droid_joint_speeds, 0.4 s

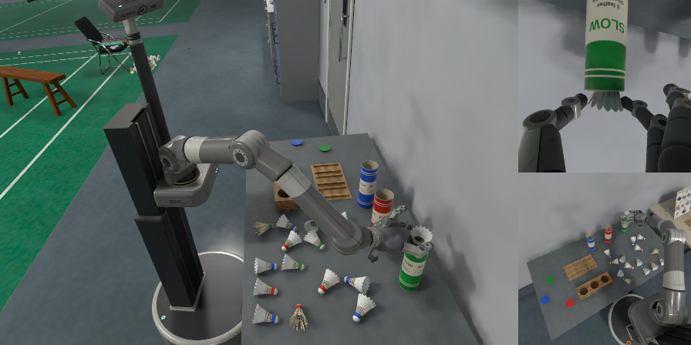R joints 28 65 -2 63 -67 -57 -17, 916 -237 252, 87 37 -34, -39 92 1, 56, tips 0 -42 176, 30 105 171, 0 37 178, -30 105 171. Torso joints 777. Base. Camera 580 -1069 1133, -16 79 -59, 99 12 -9

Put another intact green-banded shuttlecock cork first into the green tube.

[0.00, 0.02, 0.00, -0.01, 0.00, 0.00, -0.01, 0.72, 0.000, -0.006, 0.001, 0.000, 0.000, 0.000, 0.000, 0.010, 0.003, 0.000, 0.000, 0.000, 0.000, 0.000, 0.000, 0.000]
